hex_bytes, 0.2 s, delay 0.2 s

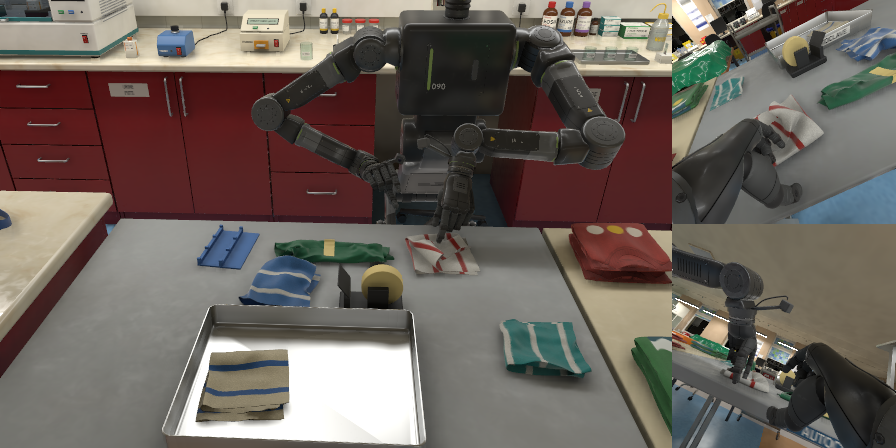R 151 674 1285, 32 44 -84, -1 -88 -47, 37, tips 15 11 124, 15 82 126, 6 44 74, -10 40 66, -21 39 59. L 240 700 1163, -26 97 1, 3 0 100, 39, tips 15 -10 124, 15 -84 125, 7 -43 75, -10 -40 66, -21 -39 59. Base. Camera 1520, 0 51 86, 100 0 0

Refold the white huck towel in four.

8008008008008008009CC8008008008008008008008008008008008008008008008167BF754800800800AB280080A8008007F28007F380080D800800800800800800800800800
